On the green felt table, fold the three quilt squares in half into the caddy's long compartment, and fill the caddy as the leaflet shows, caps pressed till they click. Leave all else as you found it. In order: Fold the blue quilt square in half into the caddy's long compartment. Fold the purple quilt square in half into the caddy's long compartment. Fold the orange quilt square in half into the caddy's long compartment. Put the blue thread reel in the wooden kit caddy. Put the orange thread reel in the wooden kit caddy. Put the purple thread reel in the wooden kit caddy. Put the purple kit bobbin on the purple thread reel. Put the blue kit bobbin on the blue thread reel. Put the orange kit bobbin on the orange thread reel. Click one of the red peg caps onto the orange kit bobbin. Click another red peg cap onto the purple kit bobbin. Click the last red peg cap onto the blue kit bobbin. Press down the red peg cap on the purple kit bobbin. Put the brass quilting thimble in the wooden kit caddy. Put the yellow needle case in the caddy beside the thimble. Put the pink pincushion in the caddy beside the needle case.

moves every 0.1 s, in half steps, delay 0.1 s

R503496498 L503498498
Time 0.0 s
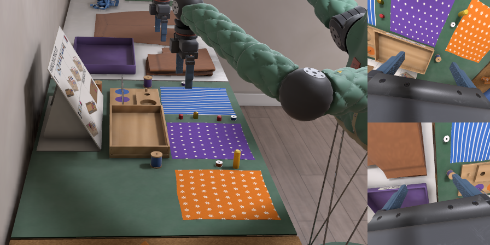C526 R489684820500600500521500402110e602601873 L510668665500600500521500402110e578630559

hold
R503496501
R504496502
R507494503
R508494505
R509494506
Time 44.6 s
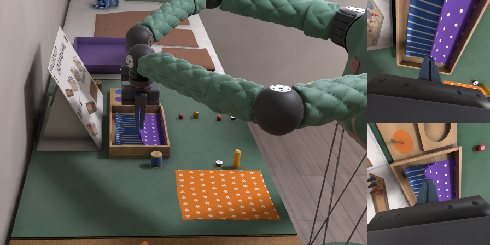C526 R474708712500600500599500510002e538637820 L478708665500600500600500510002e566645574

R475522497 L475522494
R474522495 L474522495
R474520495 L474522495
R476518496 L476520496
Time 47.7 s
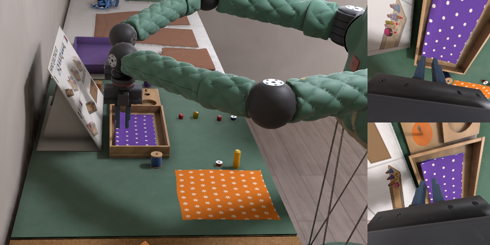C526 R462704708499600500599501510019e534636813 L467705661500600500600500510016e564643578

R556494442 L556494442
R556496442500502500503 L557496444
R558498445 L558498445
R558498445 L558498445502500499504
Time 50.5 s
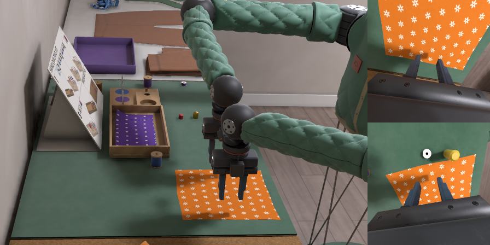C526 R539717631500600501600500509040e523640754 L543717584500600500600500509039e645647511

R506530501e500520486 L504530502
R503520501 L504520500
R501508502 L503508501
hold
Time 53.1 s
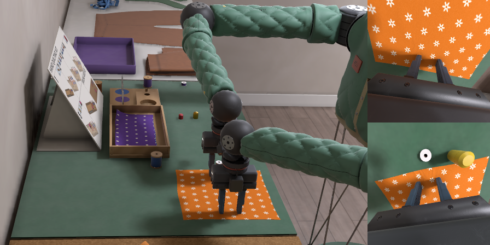C526 R539726631500600500600500509036e523645753 L543726584500600500600500509036e645651511

hold
R502502503500500500494 L502502503500500500494
hold
R502502503500500500494 L504502502500500500494
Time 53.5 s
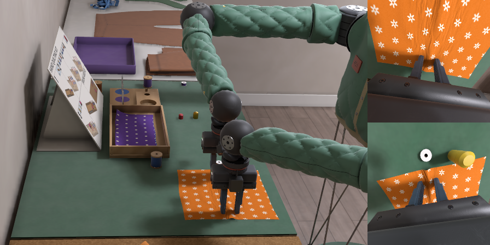C526 R539726631500600500600500509026e523645753 L543726584500600500600500509026e645651511

hold
R501502502500500500494 L501502502500500500494
hold
R502502503500500500495 L501500502500500500495
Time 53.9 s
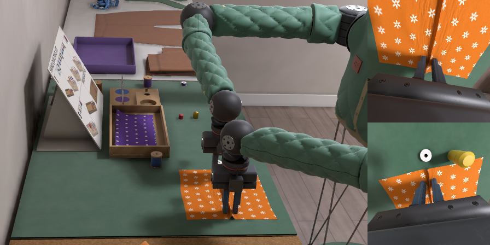C526 R539726631500600500600500509016e523645753 L543726584500600500600500509016e645651511

L501502502
R501502502500500500496 L501502502500500500496
hold
R499502503500500500495 L503502501500500500495
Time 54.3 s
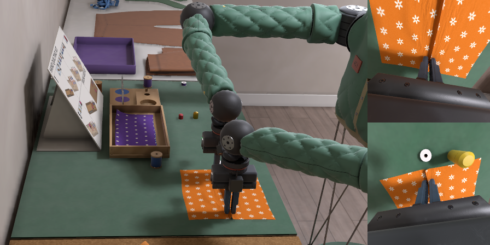C526 R539726631500600500600500509006e523645753 L543726584500600500600500509006e645651511

hold
hold
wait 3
R502494503 L501494502
R502484503 L501482502
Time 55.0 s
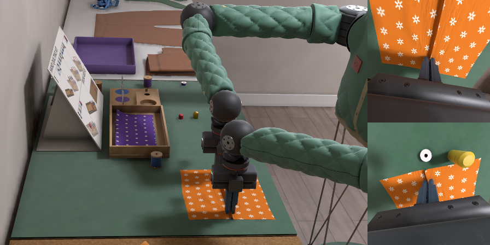C526 R539726631500600500600500509002e523645753 L543726584500600501600500509002e645651511

R501468502 L502468503
R502456503 L504456502
R502454503 L504452502
R502452503 L502452503
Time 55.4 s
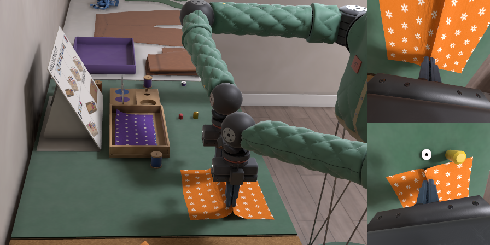C526 R539720631500600500600500509002e523642754 L543720584500600501600500509002e645650511

R502452503e501478494 L501452502
R501452502 L501452502
R503452501 L503452501
R503452501 L503450501
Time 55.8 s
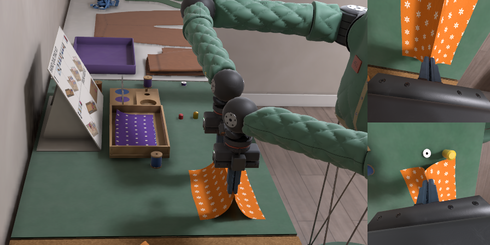C526 R539710631500600500600500509002e523636755 L543710584500600501600500509002e646647511

R502450503 L501450502
R502452503 L501452502e490484504
R501452502 L501452502
R501454502 L501452502
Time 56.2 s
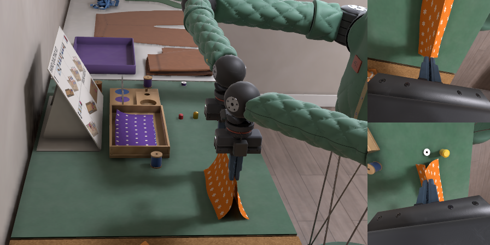C526 R539700631500600500600500509002e524631756 L543700584500600501600500509002e646643511

R502454503500502500500 L501452502498500501500
R502454503e503482493 L501452502
R502458503e503482493 L501458502
R502464503e503486493 L503464501
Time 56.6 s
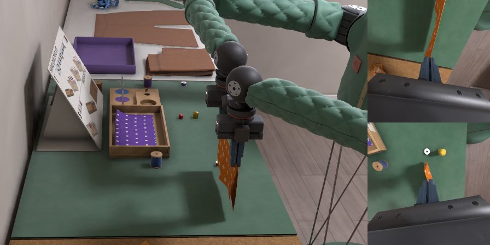C526 R539690631500600500600500508002e524626756 L543690584500600500600500509002e646640511

R502472503 L502472503
R502480503 L502480503
R499488503 L501488502
hold
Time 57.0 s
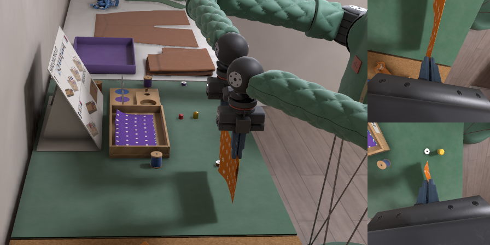C526 R539685631500600500600500508002e525623756 L543685584500600500600500509002e646639511

hold
R504498502
hold
hold
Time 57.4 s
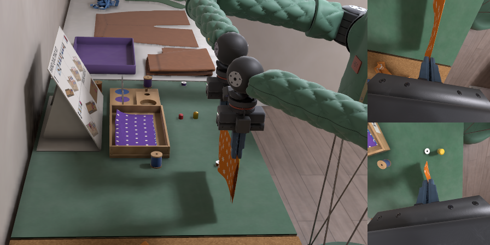C526 R539685631500600500600500508002e525623756 L543685584500600500600500509002e646639511

hold
hold
hold
R499496510 L499496510e484496505
R497496521 L495496519
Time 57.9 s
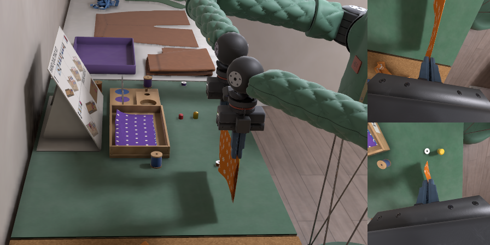C526 R539685631500600500600500508002e525623756 L543685584500600500600500509002e646639511

R493496530 L493494530
R490498537 L492496536
R489496542 L489496540
R488496545 L490496544
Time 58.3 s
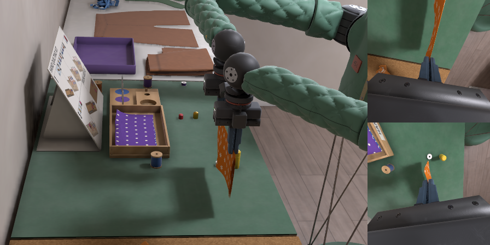C526 R537685639500600500600500508002e525623765 L541685591500600500600500509002e640638513

R489494547 L489496547
R488494550 L487496548
R488496550e504504540 L487496548e450492522
R486496549e504502537 L486494549
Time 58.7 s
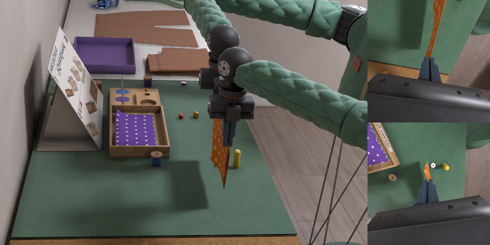C526 R534685647500600500600500508002e525624772 L538685600500600500600500509002e633637515

R487494551501498502500 L487494548500498500500
R487496551 L488496550
R487498551 L488498550
R488496550 L486496549
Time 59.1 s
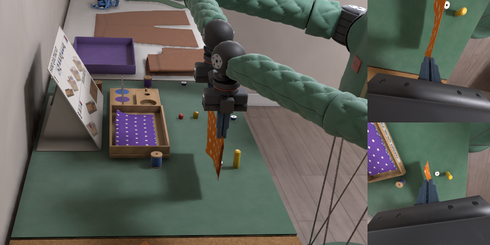C526 R531684658499600500600501509002e527623783 L535684611500600500600500510002e624635520

R487496551 L486496549
R486496549e508506540 L487496548
R487496548e509504541 L488496550
R488494550e510506543 L487494548
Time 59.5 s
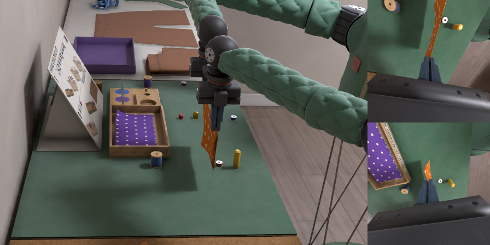C526 R527684668499600500600501509002e529624793 L532684621500600500600500510002e615635525

R487496551 L487494548
R486496549 L487496548
R487496548 L487496548
R488496550 L487496548
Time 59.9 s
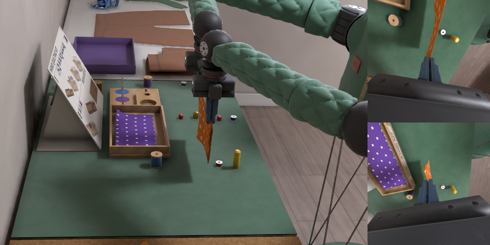C526 R524684679499600500600501509002e532625803 L529684631500600500600500510002e606634530

R488496550 L487494548e456496535
R486496549 L487494548e455494537
R486496549 L486494549
R488496550 L487498548
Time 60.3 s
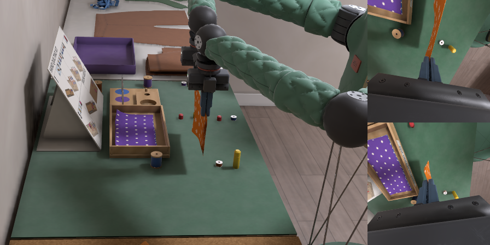C526 R521683689499600500600501509002e536626813 L526683642500600500600500510002e598632537

R488496550500498500500e518506541 L487498548
R487496548 L487496548
R486494549 L487494548
R486494546 L488496545
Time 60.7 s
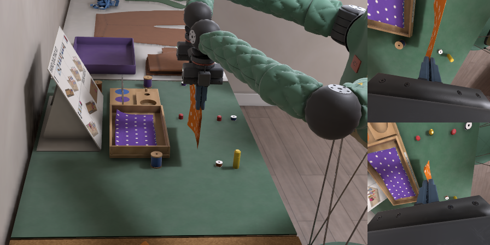C526 R518683700500600500599500510002e540626823 L522683653500600500600500510002e590632545

R485496544 L485496544
R481498542 L480496540
R474498537 L473498536e464500541
R467498530 L467498527500500500500
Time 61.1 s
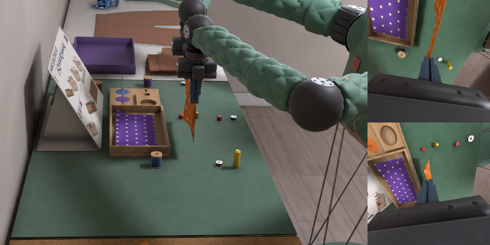C526 R514683710500600500599500510002e545628831 L518683662500600500600500510002e582632552

R460498520e499502498 L461498517
R456500513 L456502513
R456504509 L455506507
R457510506 L457512503498500501500
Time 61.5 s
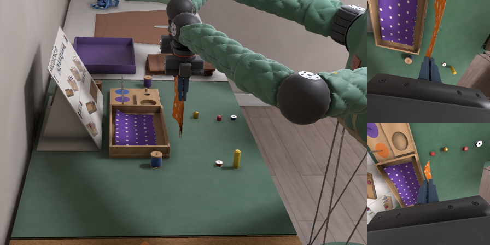C526 R504684714500600500600500510002e546628833 L509684667501600500600499510002e577631559

R459518502 L460520499
R464524499 L463526497
R465528496 L465530493
R465530493e484518477 L467532492
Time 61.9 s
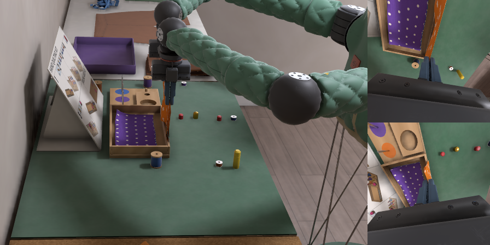C526 R495689715500600500600500510002e545631832 L499689667500600499600500510002e573634564

R466530495e483512473 L467532492
R465530496 L465530493
R466528495 L466530495
R466528495 L465530493
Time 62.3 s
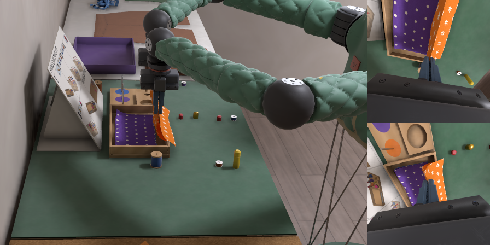C526 R487696714500600500600500510002e542634828 L491696667500600499600500510002e571638567

R465528496 L467532492e484518524
R466528495 L467530492
R466528495 L465528493
R466528495 L465528493
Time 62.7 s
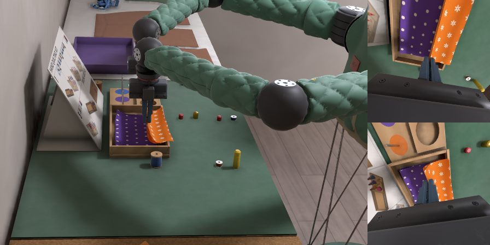C526 R479703713500600500599500510002e540637825 L483704666500600499600500510002e568641571

R465528496 L465528493
R465528496 L468530494
R465530496e482518467 L465530493
R466528495e482516464 L467528492e480528536
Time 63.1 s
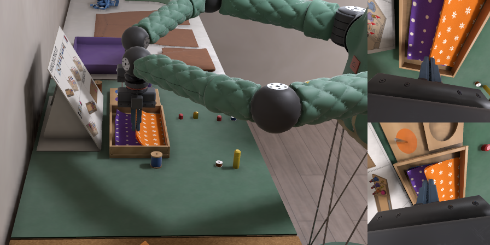C526 R471710712500600500599500510002e537641820 L475711665501600499600500510002e566645575

R469526496 L468526494e482530535
R472526496 L472530494
R474514495 L474514492
R481512495 L481514495
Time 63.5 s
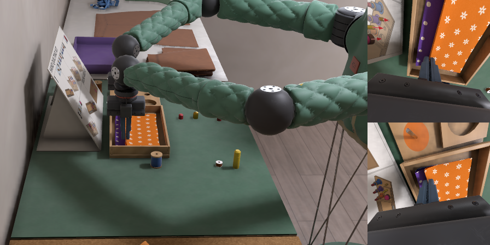C526 R463717711500600500599500510002e535644816 L468717664501600499600500510002e563648580

R487510498 L488510496
R493506500 L493506497
R497500499 L495500496
hold
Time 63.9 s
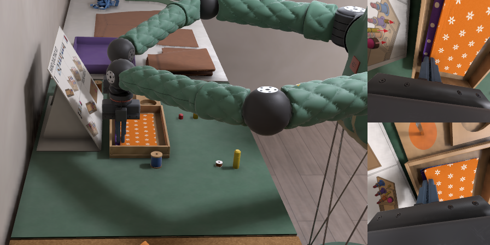C526 R460719711500600500599500510002e534646814 L465720664500600499600500510002e562650582

L503498498
R502496499
hold
R502496499500500500514 L502496496500500500514
hold
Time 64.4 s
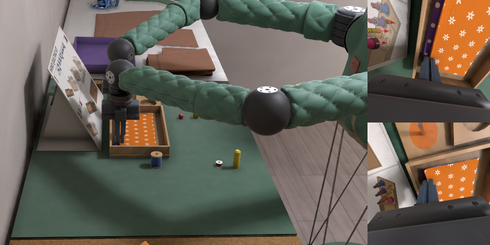C526 R460719711500600500599500510002e534646813 L465720664500600499600500510002e562650583

hold
hold
R503494498
hold
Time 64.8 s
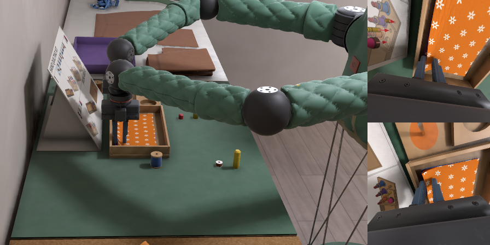C526 R460719711500600500599500510016e534646813 L465720663500600499600500510016e562650582

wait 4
R505494497e491502482 L503498498
R504494495 L505498497
hold
hold
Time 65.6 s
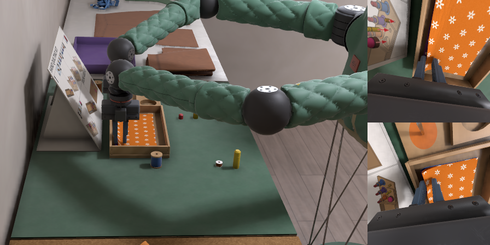C526 R460719711500600500599500510016e534644813 L465720663500600499600500510016e562650582

hold
L502496499
R504488500 L502488499
R503478498 L502476499
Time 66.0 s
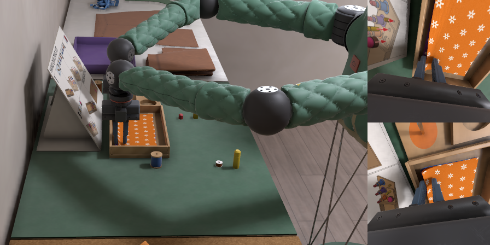C526 R460719711500600500599500510016e534645813 L465720663500600499600500510016e562650582

R503464498 L503462498
R503452498 L503448498
R504440495 L507434496
R509434488e491478477 L513426490503500501500
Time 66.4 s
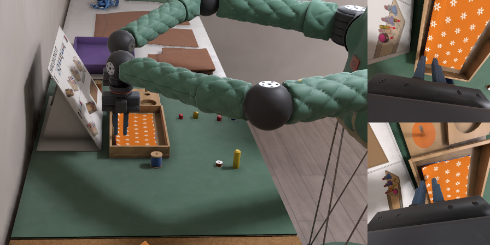C526 R460711710500600500599500510016e534642814 L465711663500600499600500510016e562646582

R514444477502500499503e489480471 L525434473503500501504
R518464468e486494466 L541452456
R519486462500500500505e485506465 L551474442500500500506
R518496461e486508466 L553482441
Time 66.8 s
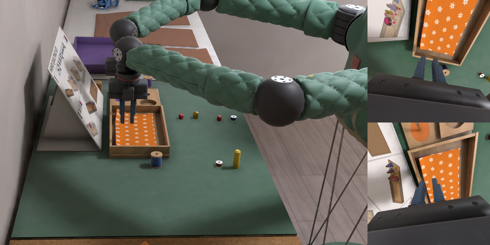C526 R463701704500600500599500510021e533637810 L473699654499600500600501510022e569639570

R522502460500500500503e485508460 L556488442499500498503
R523500457 L556486442
R523500457 L558486438500500500503
R522500456 L555484437
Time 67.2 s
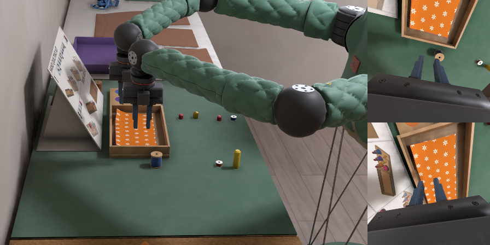C526 R467702696500600500599500510024e532637806 L483697643500600500600500510028e576639560

R524502455500500500505 L558488438502498499503
R523502457 L556490439
R523502457 L556488439499500498503
R523502457e487504456 L555488440
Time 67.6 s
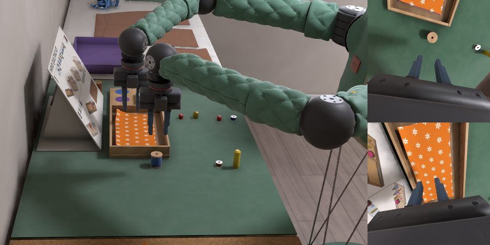C526 R472703687500600500600500510029e530638800 L495695629499600501599501510034e588638546

R521500459500500500504 L555486440499500498503
R521500459 L556486442
R522502460500500500503 L554488443500500500503
R521502459 L555488440
